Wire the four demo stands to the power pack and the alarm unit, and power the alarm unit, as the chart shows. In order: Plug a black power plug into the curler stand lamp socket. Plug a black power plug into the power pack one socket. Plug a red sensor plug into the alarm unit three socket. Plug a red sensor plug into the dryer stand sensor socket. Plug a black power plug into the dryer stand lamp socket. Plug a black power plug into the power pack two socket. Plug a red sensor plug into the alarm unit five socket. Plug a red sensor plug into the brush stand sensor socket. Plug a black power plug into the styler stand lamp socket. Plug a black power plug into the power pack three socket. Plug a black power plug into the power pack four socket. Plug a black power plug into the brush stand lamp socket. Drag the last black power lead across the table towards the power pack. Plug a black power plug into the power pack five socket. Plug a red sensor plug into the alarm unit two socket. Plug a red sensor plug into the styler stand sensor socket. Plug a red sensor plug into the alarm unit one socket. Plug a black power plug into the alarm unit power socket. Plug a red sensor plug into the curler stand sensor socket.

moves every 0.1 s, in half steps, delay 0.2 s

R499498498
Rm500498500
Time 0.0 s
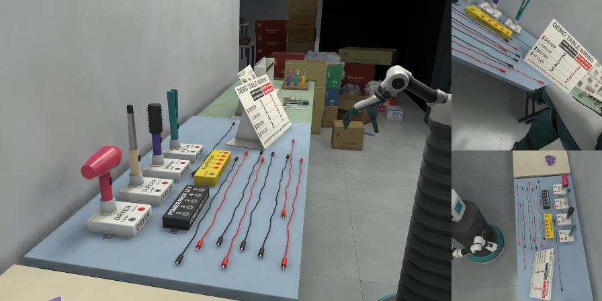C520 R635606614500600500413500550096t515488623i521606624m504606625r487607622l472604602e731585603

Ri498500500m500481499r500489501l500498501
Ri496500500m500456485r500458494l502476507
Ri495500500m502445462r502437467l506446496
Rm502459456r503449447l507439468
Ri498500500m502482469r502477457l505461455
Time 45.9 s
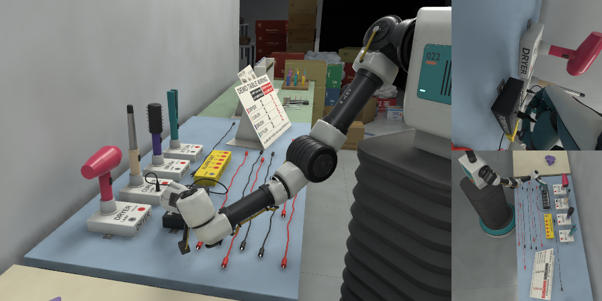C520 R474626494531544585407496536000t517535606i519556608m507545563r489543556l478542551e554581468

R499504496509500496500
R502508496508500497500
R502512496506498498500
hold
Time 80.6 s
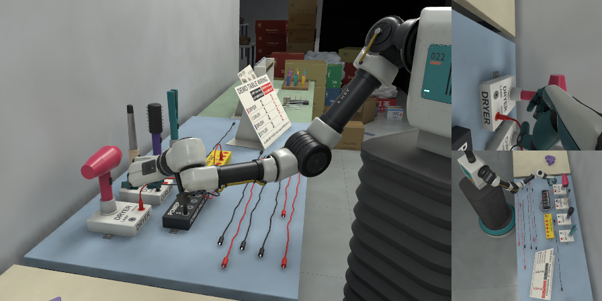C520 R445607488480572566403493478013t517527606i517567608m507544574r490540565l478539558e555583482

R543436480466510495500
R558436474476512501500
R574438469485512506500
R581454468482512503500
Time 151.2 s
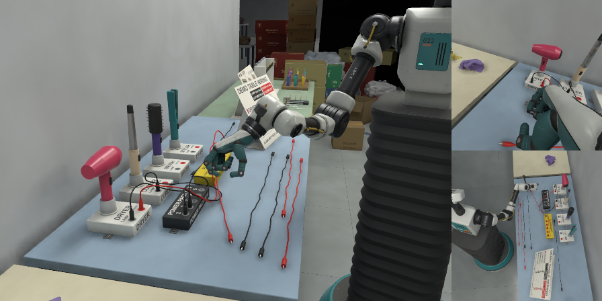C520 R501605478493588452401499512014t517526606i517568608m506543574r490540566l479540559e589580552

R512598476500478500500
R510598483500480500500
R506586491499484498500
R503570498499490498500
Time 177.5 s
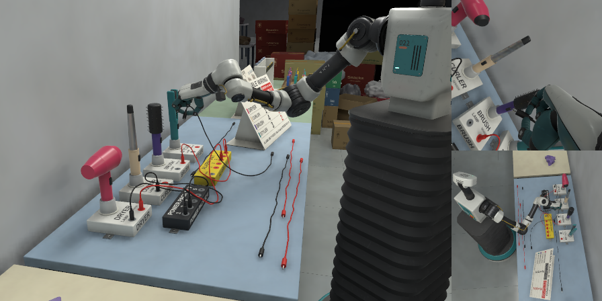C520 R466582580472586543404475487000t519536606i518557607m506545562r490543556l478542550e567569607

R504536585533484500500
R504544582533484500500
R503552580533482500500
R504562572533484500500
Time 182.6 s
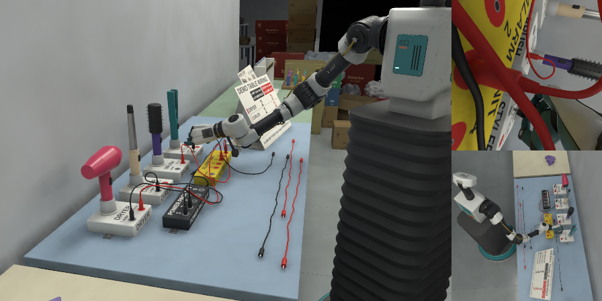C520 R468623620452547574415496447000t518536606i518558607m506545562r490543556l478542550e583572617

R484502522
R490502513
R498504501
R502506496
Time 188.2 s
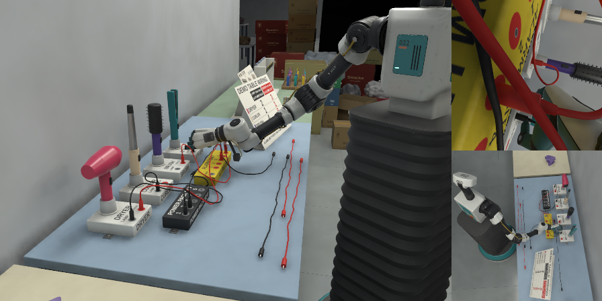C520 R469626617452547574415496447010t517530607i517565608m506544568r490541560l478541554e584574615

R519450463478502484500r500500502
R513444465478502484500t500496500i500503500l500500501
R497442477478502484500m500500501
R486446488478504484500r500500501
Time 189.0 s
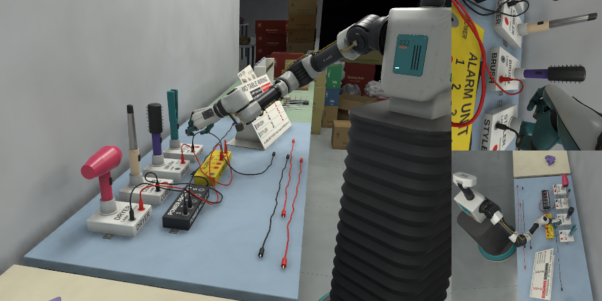C520 R473609606465573558413497450014t517526607i517567608m506543574r490541566l478540559e577552630

hold
hold
hold
R502498499
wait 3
B501502497
B503509490
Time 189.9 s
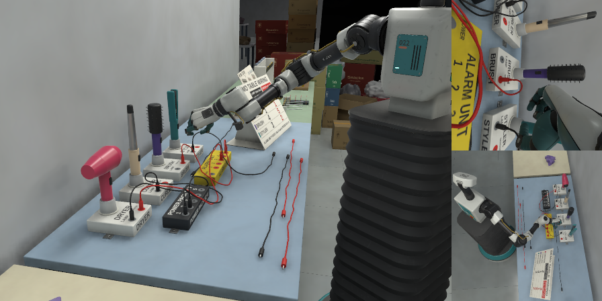C520 R473609606465574558413497451015t517526607i517567608m506543574r490541566l479539559e577552630

B507519479
R504494492 B511529467
B515538456
B518545447
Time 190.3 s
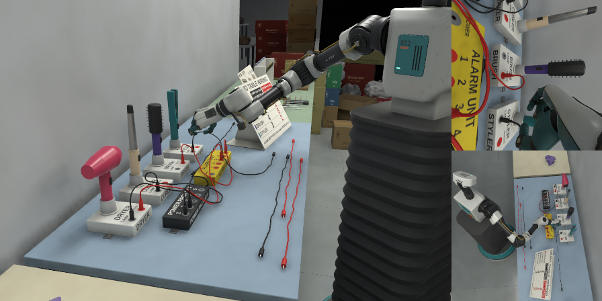C520 R479610609469574559410497456015t517526607i517567608m506543574r490541566l479539559e585552627

B521552439
B523558432
B525560429
B526562427
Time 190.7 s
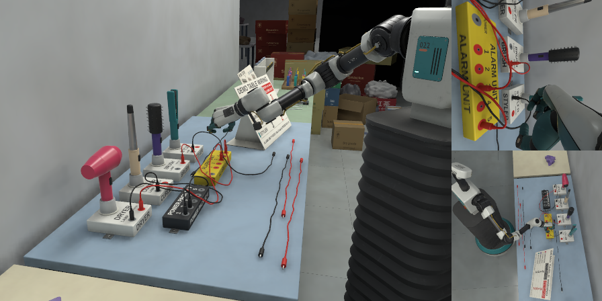C520 R498609613478574564405497470015t517526607i517567608m506543574r490541566l479539559e601552617

B527563425
B526562427
B525559430
B523556434
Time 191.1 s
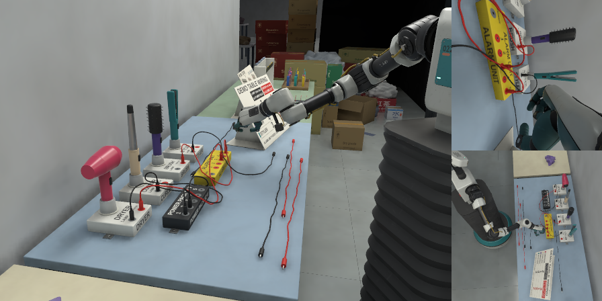C520 R528609614494574567400497494015t517526607i517567608m506543574r490541566l479539559e632552590

B520550441
B517543450
B513534460
B509525470
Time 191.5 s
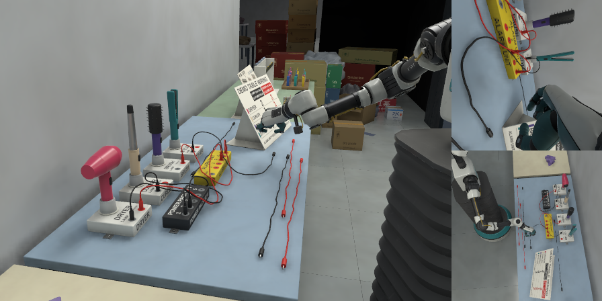C520 R550609610506574567401497512015t517526607i517567608m506543574r490541566l479539559e648552569

B506515482
hold
hold
hold
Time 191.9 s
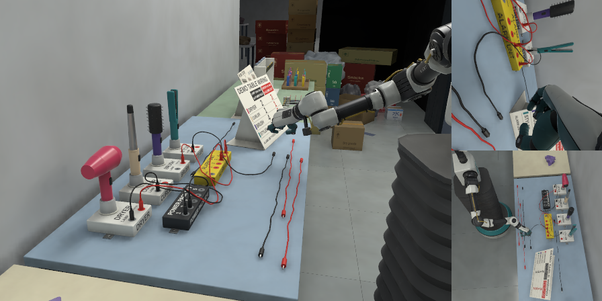C520 R557609609510574567402498518015t517526607i517567608m506543574r490541566l479539559e652552561

hold
hold
hold
hold
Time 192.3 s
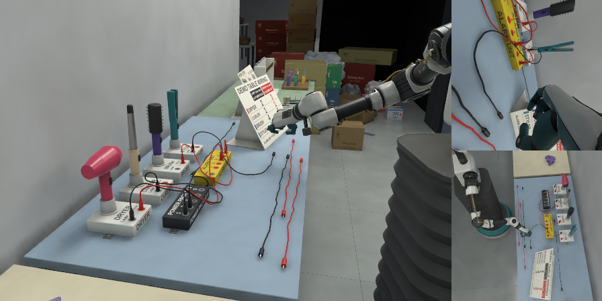C520 R557610610510574567402497518015t517526607i517567608m506543574r490541566l479539559e652552561

hold
R498496504
R492482526497500500500
R486472551496500501500
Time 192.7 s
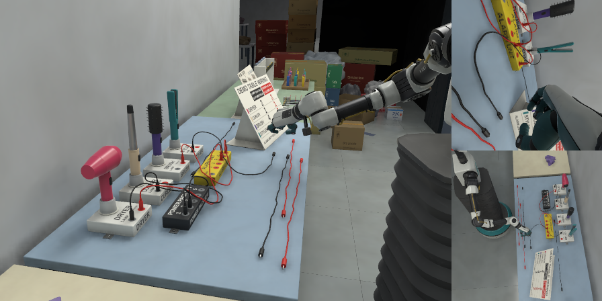C520 R557609609510574567402498518015t517526607i517567608m506543574r490541566l479539559e652552561

R482484566496502501500
R485514566493502500500
R488546557490500500500
R490566550490500500500
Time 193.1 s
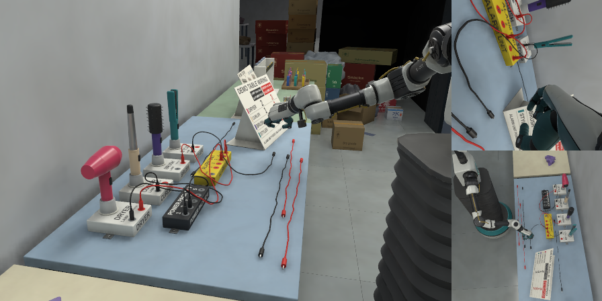C520 R554608622511577563402498519015t517526607i517567608m506543574r490541566l479539559e646554561

R491584534490502500500
R494592522490502500500
R497586510493500500500
R500572503496500501500
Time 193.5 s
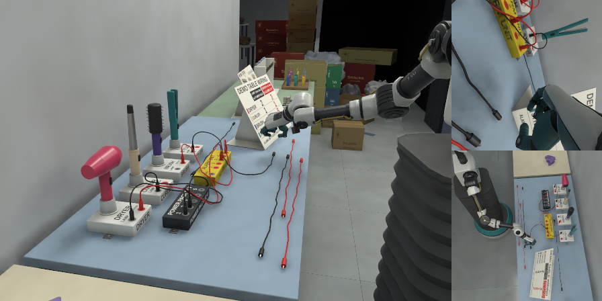C520 R552624631512582557402500520015t517526607i517567608m506543574r490541566l479539559e633567552

R500552497
R501534494
R501516494500500500500
hold
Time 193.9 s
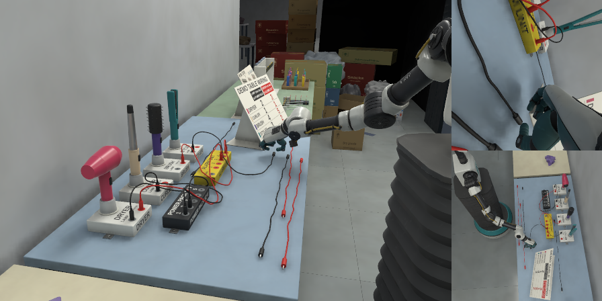C520 R552636631511583555402500520015t517526607i517567608m506543574r490541566l479539559e624570547

hold
hold
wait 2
R504494495
hold
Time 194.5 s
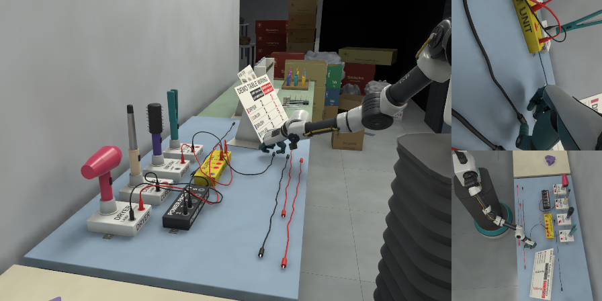C520 R552638631511583555402500520015t517526607i517567608m506543574r490541566l479539559e622571546

hold
hold
R503504498500502500500
R505510496500504500500
R502512493
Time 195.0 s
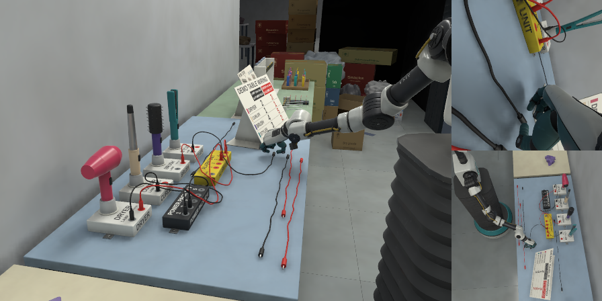C520 R552638631511583555402500520015t517526607i517567608m506543574r490541566l479539559e622571546

R504508495
R502504496
R502500496
R502500496
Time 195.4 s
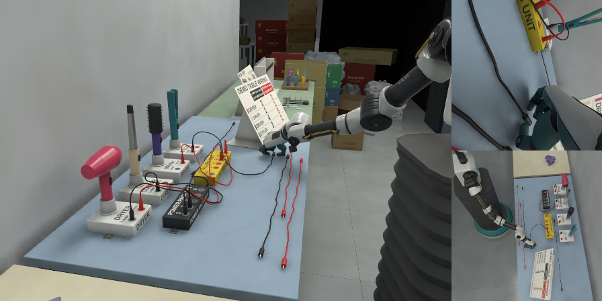C520 R552641631512583554402500522015t517526607i517567608m506543574r490541566l479539559e621572545

hold
R502500496500502500500
Rt500505500i500495500
hold
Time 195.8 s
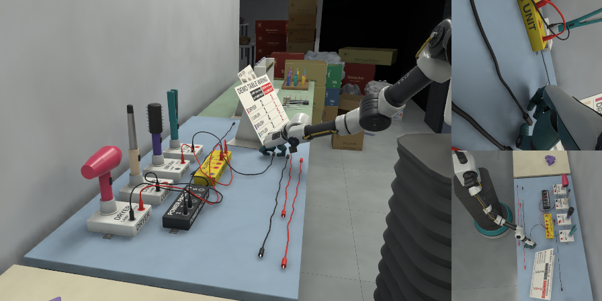C520 R552641631512583555402500522014t517526607i517567608m506543574r490541566l479539559e620572544

hold
Rt501502500i501495500
Rt501502500
Ri501496501
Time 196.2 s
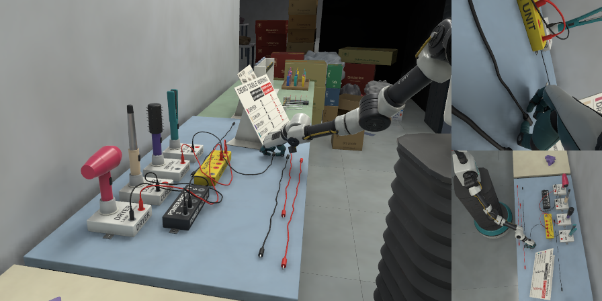C520 R552641631512583555403500522008t517531606i518563607m507543574r490541566l479539559e619572544

Rt500503500i500496501
Rt500503500i500496501
Rt500504500i500495500
Rt500500499i500499499
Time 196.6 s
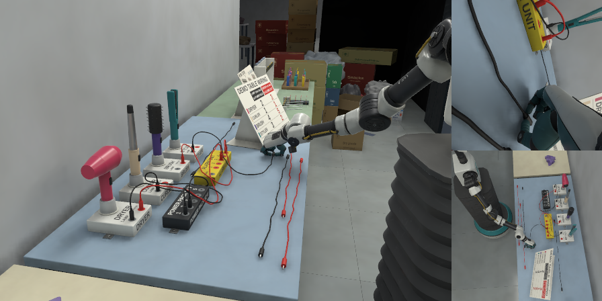C520 R552641631512583555403500522004t517533606i519559608m507543574r490541566l479539559e619572544

Rt501503498i501497498m500500498r500500498l500500498
Rt501506496i501494496m500500497r500500497
Rm500500497l501500497
Rt501506497i501493497m500500497r500500497l501501497
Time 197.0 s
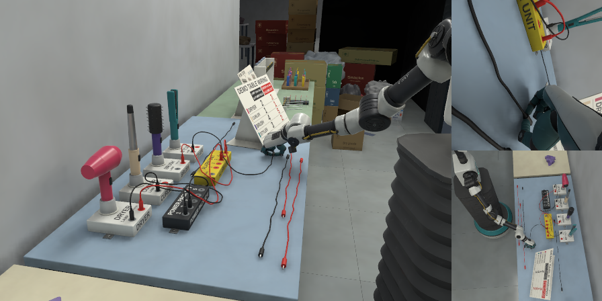C520 R552641631512583555403500522002t517533606i518557607m507543574r490540566l479539559e619572544

Rm500500497r500500497
Rm500500497r500500497l500500498
Rm500500497r500500497l500500498
hold
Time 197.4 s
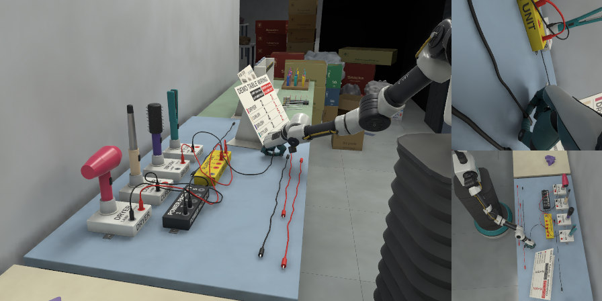C520 R552641631512583555403500522002t518534606i518557607m507544569r490540561l479540555e619572544

R504492495500500500500t501510495i502489495m500500497r500501497l500501498
R502480496t502514493i503486492m500500497
R498460497500500503500t501513494i502488493l500501498
R495444496498502504500t501508495i502492495m500501498r500501498
R488428491493506508500t500506497i499494496l500501499
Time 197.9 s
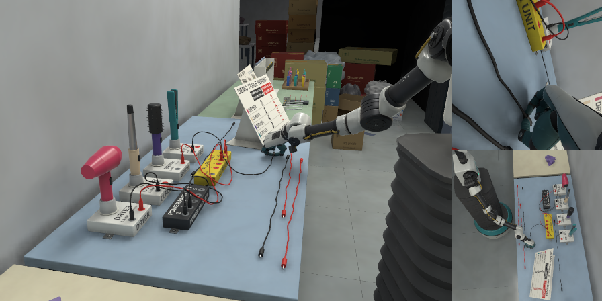C520 R552639631512583554403500522001t518534606i519557608m507544565r490541558l478541552e623571546

R480410483490510513500i495494496
R469400473486514515500t502505498m500501499r499501499
R463402465485514516500t502506497
R459404459486514518500t502508496i502491495
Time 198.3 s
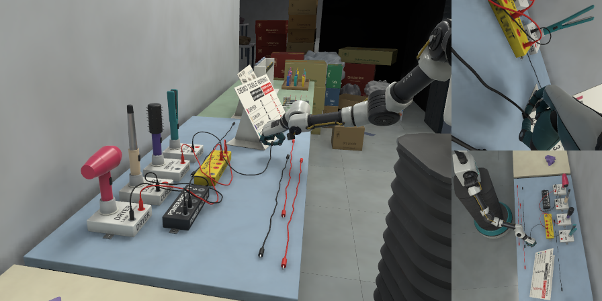C520 R548624629509586549404494528002t517534606i518557608m507545563r490542556l478542551e631566552

R454408452485516519500t501507496i502492495r500501500
R451416445483518520500t500506497i501494497
R447422437481518522500
R448430434483516520500t501506497i501494496
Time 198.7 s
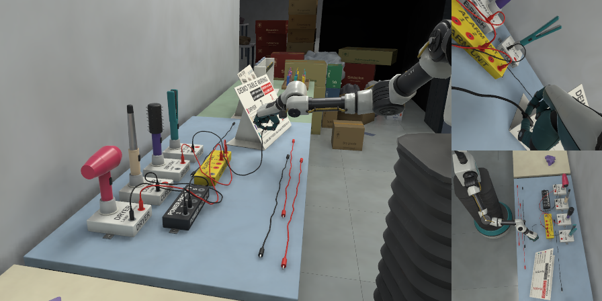C520 R539605620502592539409485539002t518534606i519557608m507545563r490543556l478542551e632561556

R444434429481516522500
R443442425481518522500
R442448421480520523500
R443456418481520522500
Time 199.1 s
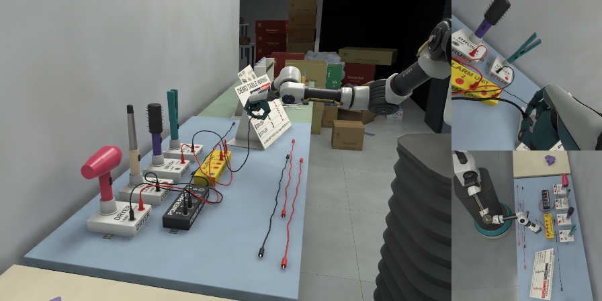C520 R529593607493596529417478551002t518534606i519557608m507545562r490543556l478542551e629562555

R443462418483518523500
R442468414481518525500
R444474412481520525500
R444480409481520525500
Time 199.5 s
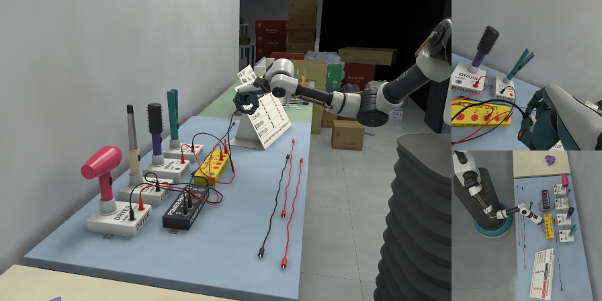C520 R515583588478596516431473567002t518534606i519557608m507545562r490543556l478542551e614572542

R446486408481520525500
R444492407481518525500
R447500407480518523500
R449508406480518523500
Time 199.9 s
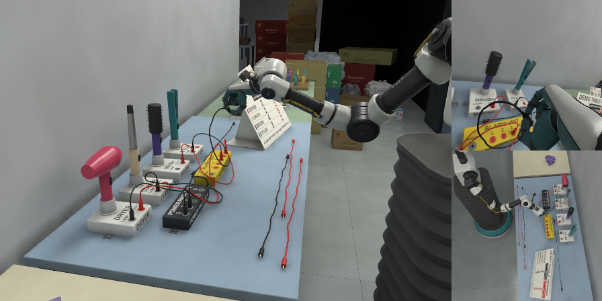C520 R503580571464593508444472578002t518534606i519557608m507545562r490543556l478542551e605577529

R450514405481520525500
R452520406483520523500
R454528407483518523500
R457536410483516523500
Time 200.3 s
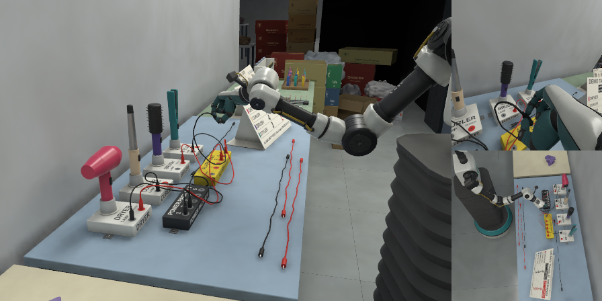C520 R492582552450587501460476589002t518534606i519557607m507545562r490543556l478542551e596581511

R460546410483516523500
R466554415483516520500
R472558423485516519500
R479562433486514518500
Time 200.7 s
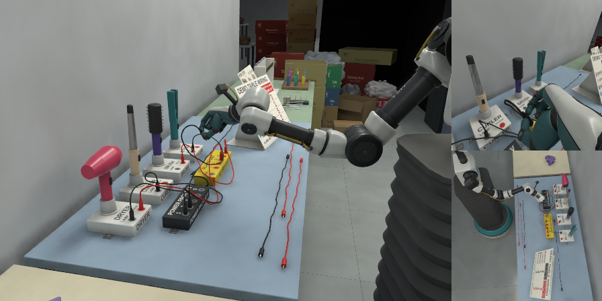C520 R480591531435576497477484596002t519534606i519557607m507545562r490543556l478542551e593582490

R484568442488512517500
R491570452488512514500t500507496i501493496
R495568461488510514500t500506497i501494497
R500566470490510513500
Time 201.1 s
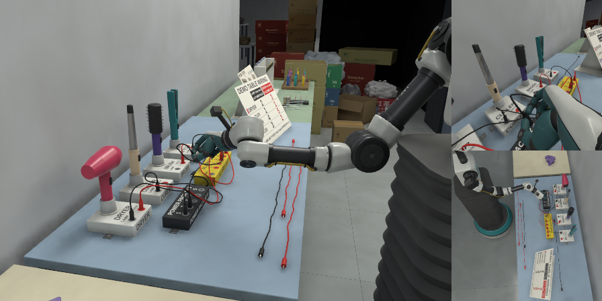C520 R475605518426567497488491599002t519534606i519557607m507545562r490543556l478542551e593582483

R504566479491508512500
R505556486494506509500
R505544494t500507497i501493497
R502526496497500502500
